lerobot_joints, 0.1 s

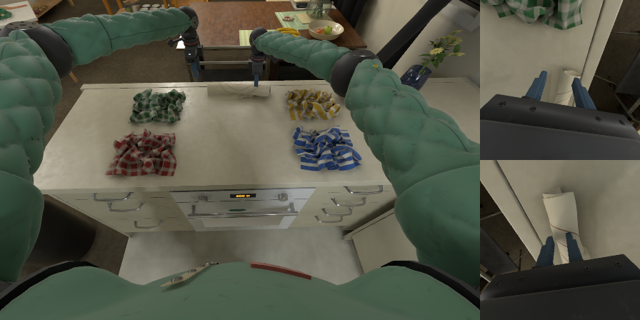R joints 80 10 -95 40 -91 79 -55, 1048 -86 974, -1 0 -100, -100 8 1, 24. L joints 88 26 -100 61 94 -79 -60, 1009 204 1061, 0 0 -100, 100 -7 0, 50. Torso joints 834. Base. Head 0 55. Camera 134 1 1584, 57 0 -82, 0 -100 0
{"right_j1.pos": 80.3, "right_j2.pos": 10.2, "right_j3.pos": -95.0, "right_j4.pos": 40.1, "right_j5.pos": -91.0, "right_j6.pos": 78.5, "right_j7.pos": -54.8, "right_grip.pos": 22, "left_j1.pos": 88.2, "left_j2.pos": 26.3, "left_j3.pos": -100.0, "left_j4.pos": 60.7, "left_j5.pos": 93.7, "left_j6.pos": -79.1, "left_j7.pos": -59.7, "left_grip.pos": 45, "t1.pos": 833.5, "forward.pos": 0.0, "left.pos": 0.0, "turn_left.pos": 0.0, "pan.pos": -0.1, "tilt.pos": 54.9}

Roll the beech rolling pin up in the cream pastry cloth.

{"right_j1.pos": 80.1, "right_j2.pos": 8.7, "right_j3.pos": -94.9, "right_j4.pos": 36.8, "right_j5.pos": -90.9, "right_j6.pos": 78.3, "right_j7.pos": -56.6, "right_grip.pos": 22, "left_j1.pos": 88.2, "left_j2.pos": 26.3, "left_j3.pos": -100.0, "left_j4.pos": 60.7, "left_j5.pos": 93.7, "left_j6.pos": -79.1, "left_j7.pos": -59.7, "left_grip.pos": 45, "t1.pos": 833.4, "forward.pos": 0.0, "left.pos": 0.0, "turn_left.pos": 0.0, "pan.pos": -0.1, "tilt.pos": 54.9}
